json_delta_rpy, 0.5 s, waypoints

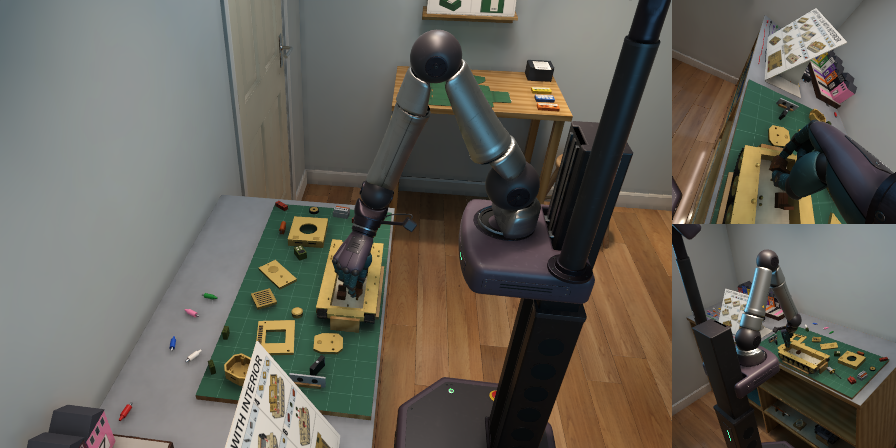R 392 119 111, 1 1 -100, 37 93 1, 8, tips 15 30 124, 15 62 125, 6 45 62, -10 42 56, -22 42 51. Base. Camera 291 1112 1010, 12 -81 -58, -99 -15 0

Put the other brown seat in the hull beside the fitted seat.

{"arm": {"position": {"x": 2.0, "y": -43.0, "z": -21.0}, "rotation": {"roll": -0.3, "pitch": 0.1, "yaw": 21.8}, "grip": 0.00, "thumb": {"thumb_x": 1.7, "thumb_y": 14.9, "thumb_z": -4.2}, "index": {"index_x": 2.0, "index_y": -13.9, "index_z": -4.9}, "middle": {"middle_x": 0.0, "middle_y": 0.0, "middle_z": -0.1}, "ring": {"ring_x": -0.2, "ring_y": 0.2, "ring_z": -0.1}, "little": {"little_x": 0.4, "little_y": 0.0, "little_z": -0.2}}, "base": {"forward": -0.1, "left": 0.0, "turn_left": 0.0}}
